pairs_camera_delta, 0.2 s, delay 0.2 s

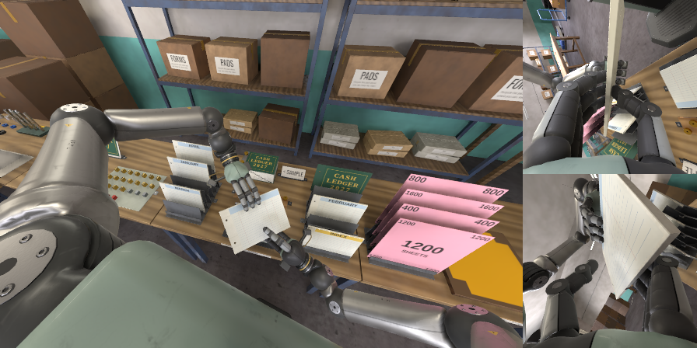R 17 187 578, -77 -64 3, -11 19 98, 35, tips 0 -27 145, 23 26 146, 0 26 147, -23 26 146. L -35 97 579, 44 90 -1, -24 13 96, 0, tips 0 9 144, 23 -9 146, 0 -9 146, -23 -9 146. Base. Camera 819, 0 -66 -75

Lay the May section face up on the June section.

R: position x=+0 y=+0 z=+0 grip=-23 thumb thumb_x=+0 thumb_y=+24 thumb_z=-7 index index_x=+0 index_y=+0 index_z=+0 middle middle_x=+0 middle_y=+0 middle_z=+0 ring ring_x=+0 ring_y=+0 ring_z=+0 | L: position x=+0 y=+0 z=+0 rotation rx=-0.1 ry=+0.0 rz=+0.0 thumb thumb_x=+0 thumb_y=-16 thumb_z=-7 index index_x=+0 index_y=+15 index_z=-8 middle middle_x=+0 middle_y=+16 middle_z=-8 ring ring_x=+0 ring_y=+15 ring_z=-8 | base forward=+0 left=+0 turn_left=+0.0
